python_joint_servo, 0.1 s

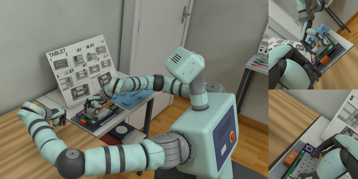R joints 98 25 -57 91 75 -100 116, 608 106 40, -1 31 -95, 100 1 0, 26, tips 13 14 105, 13 66 105, 6 38 53. L joints 85 79 -57 76 -61 87 80, 609 270 72, 3 -32 -95, -8 94 -32, 0, tips 18 -37 67, 15 -40 104, 5 -37 62. Torso joints 82. Base. Camera -104 866 814, 46 -73 -52, -81 -58 10
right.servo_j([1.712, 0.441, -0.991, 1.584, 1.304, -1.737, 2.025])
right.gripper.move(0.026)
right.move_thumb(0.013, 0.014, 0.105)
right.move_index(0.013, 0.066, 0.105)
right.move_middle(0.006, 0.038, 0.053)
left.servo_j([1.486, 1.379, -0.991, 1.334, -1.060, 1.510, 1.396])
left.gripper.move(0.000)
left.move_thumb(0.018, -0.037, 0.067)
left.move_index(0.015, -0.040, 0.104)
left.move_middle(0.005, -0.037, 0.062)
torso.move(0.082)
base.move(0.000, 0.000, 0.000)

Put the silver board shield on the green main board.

right.servo_j([1.706, 0.421, -0.998, 1.562, 1.276, -1.716, 2.019])
right.gripper.move(0.010)
right.move_thumb(0.013, 0.020, 0.104)
right.move_index(0.013, 0.061, 0.105)
right.move_middle(0.006, 0.037, 0.053)
left.servo_j([1.487, 1.379, -0.991, 1.335, -1.060, 1.509, 1.398])
left.move_index(0.015, -0.041, 0.105)
left.move_middle(0.005, -0.036, 0.062)
